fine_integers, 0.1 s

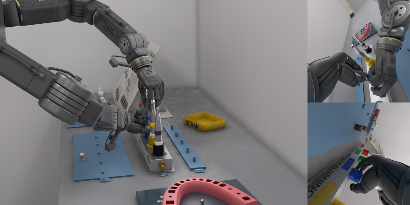R 541 9 55, 90 12 -41, -13 99 0, 40, tips 12 13 104, 20 65 105, 5 66 105, -8 33 55, -18 33 50. L 540 7 131, 0 2 -100, -39 92 1, 8, tips 13 -27 104, 16 -49 106, 2 -46 105, -11 -41 103, -24 -43 92. Base. Camera 329 -1433 514, 15 96 -25, 99 -16 -3
54101,858,5486,-1280,19907,849,3996,1201,1318,10432,2033,6548,10506,544,6599,10492,-803,3341,5522,-1753,3301,4976,53987,739,13138,-6311,30698,250,830,1334,-2671,10439,1595,-4934,10641,233,-4588,10466,-1051,-4052,10251,-2366,-4327,9211,0,0,0

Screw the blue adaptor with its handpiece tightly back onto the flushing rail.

54179,919,5504,-2497,19829,1636,4058,1209,1307,10433,2036,6542,10508,547,6604,10488,-804,3338,5441,-1729,3304,4982,54015,935,13065,1856,31360,103,0,1134,-4671,9639,1633,-3263,10006,328,-4087,10204,-1051,-4045,10251,-2360,-4322,9211,2,15,1
